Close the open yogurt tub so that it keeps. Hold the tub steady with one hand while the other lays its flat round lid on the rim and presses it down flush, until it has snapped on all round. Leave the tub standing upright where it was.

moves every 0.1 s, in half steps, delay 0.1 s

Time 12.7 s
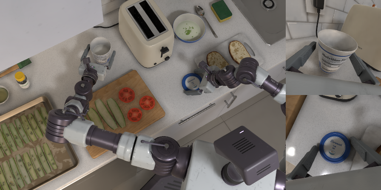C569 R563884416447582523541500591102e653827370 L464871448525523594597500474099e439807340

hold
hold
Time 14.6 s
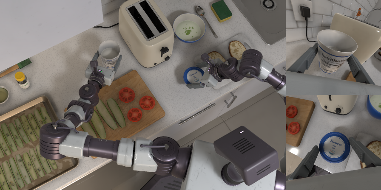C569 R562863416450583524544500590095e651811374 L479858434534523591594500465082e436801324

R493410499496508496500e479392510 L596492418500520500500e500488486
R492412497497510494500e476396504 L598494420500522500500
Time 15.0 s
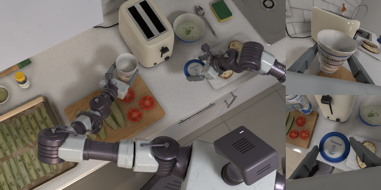C569 R560846416454585526549500587095e647790375 L498857419546523586588500452082e436799322

R486452500497510494500e468430495 L621500457501522499500
R486464500499510496500e466448497 L622502470501522499500
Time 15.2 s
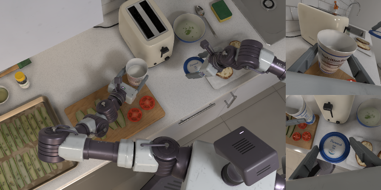C569 R558841416457586526552500585095e644783374 L509857415552522582584500446082e436801325

R486476500497510497500e469462497 L623504486500522500500
R486486500497510497500e465472498 L623504497500520500500
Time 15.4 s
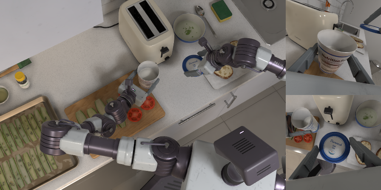C569 R557838416459587527555500583095e642779374 L521858414558522578580500440082e437804333

R484496498499508496500e463476500 L623504503500520500500
R486504497499508496500e465484501 L617508506500518500500
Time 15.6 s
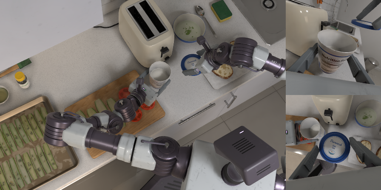C569 R555838417461588527558500582095e638776374 L533859414563523574576500435082e440808342

R486514497499508496500e466494502 L600514505500516500500
R486526497497508497500 L582526504500512500500
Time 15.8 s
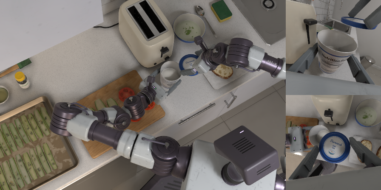C569 R553839417463589528560500580095e635775374 L544860415567523570572500431082e444812352

R486536497497506497500 L559538503
R486542497500504497500 L542544503
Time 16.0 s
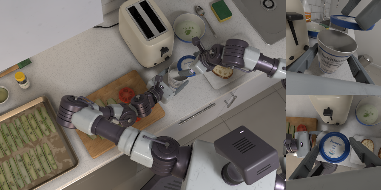C569 R552843417465589527562500578095e633777374 L550864416569523568570500429082e448816358

R489542497500504497500 L527540502
R492534497 L516530499
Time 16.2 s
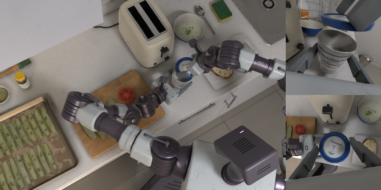C569 R550847417466590528563500578095e631779375 L553869417569523568570500429082e451820362

R493526496500502500500 L507516496
R496522496
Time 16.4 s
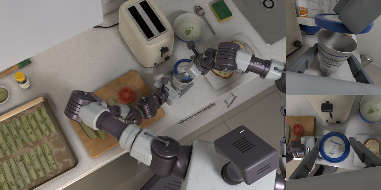C569 R550850417466590528564500577095e630781376 L554871417569522569570500429082e453822363

R499518496
R503516497
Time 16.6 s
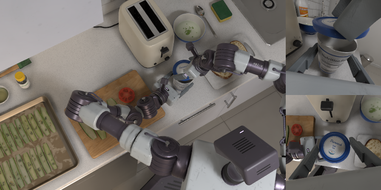C569 R549853417466590528564500577095e629783376 L554871417569522569570500429082e453822363

R503510497
hold
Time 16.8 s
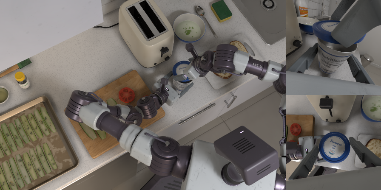C569 R549854417466590528564500577095e630784376 L554871417569522568570500429082e453822363

hold
hold
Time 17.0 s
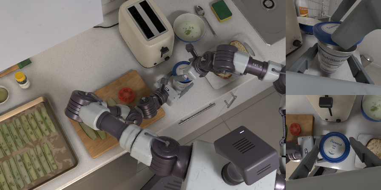C569 R549854417466590528564500577095e630784376 L554871417569522568570500429082e452822363

R501504496
R501512496
R501514496
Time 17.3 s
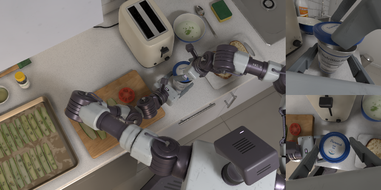C569 R549855416466590528564500577095e630784376 L554871417569522568570500429082e453822363

R503510494
R506504492
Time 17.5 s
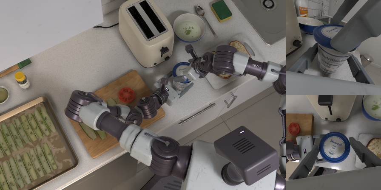C569 R549856416466590528564500577095e630785377 L554871417569522568570500429082e452822363

R509500489
R511498492500500503500
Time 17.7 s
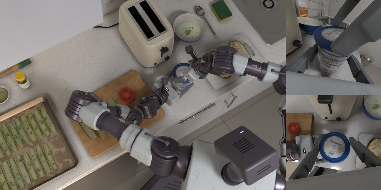C569 R550857416466590528564500577095e631786377 L554871417569522568570500429082e453822363

R510498496500500503500
R509500497503500506500
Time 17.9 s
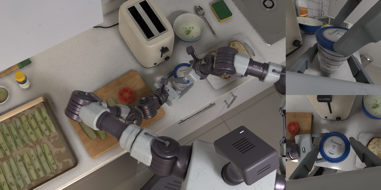C569 R550857415465589529564500577095e633786377 L554871416570522568570500429082e452822363

R507500496506500506500
R504502496508500509500
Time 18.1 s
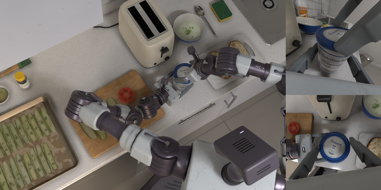C569 R551857416463588530564500577095e635788377 L554871416570523568570500428082e453822363

R503504494508500509500
R503506494508500509500
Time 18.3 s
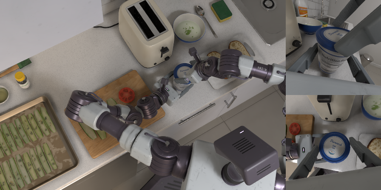C569 R551857415460586533564500577095e638789376 L554871416570522568570500429082e453822363

R501506496506500509500
R501506496503500506500
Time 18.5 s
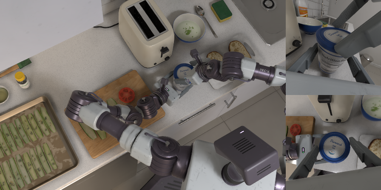C569 R551858415458583535564500577095e640791376 L554871416570522568570500429082e453822363

R501506496
R503510494499500499500
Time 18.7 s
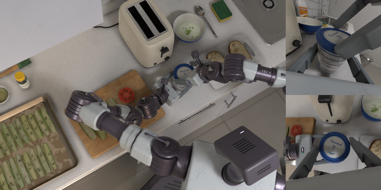C569 R551858415456582536564500577095e641792376 L554871416570522568570500429082e452822363

R504514493497500497500
R504516490
